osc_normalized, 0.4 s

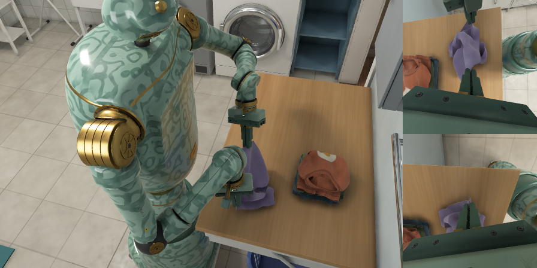R 307 -86 869, 9 3 -100, -96 -25 -10, 3. L 304 89 949, 14 -40 -91, -93 25 -25, 2. Base. Camera 416 -638 1790, -24 64 -73, 96 28 -6

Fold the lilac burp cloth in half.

[0.073, -0.017, 0.354, 0.057, -0.127, -0.170, 0.90, 0.085, 0.045, 0.150, 0.117, -0.073, -0.014, 0.95, 0.000, 0.000, 0.000]
